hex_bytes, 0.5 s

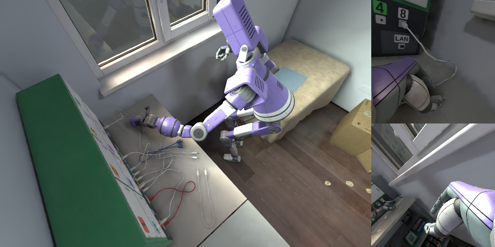R 195 879 1139, -48 36 -80, -86 0 51, 13, tips 15 27 124, 15 66 125, 6 44 74, -10 41 66. L -415 980 695, -25 65 72, 94 0 34, 12, tips 15 -28 125, 15 -66 125, 7 -44 74, -10 -40 66. Base. Camera 1006, -6 84 54, 100 7 0

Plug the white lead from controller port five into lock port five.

800800800800800800DFD8008008008008008008008008008008008007AA800866800800800E207FE7ED7FE8018147F9800800800800800800800800800
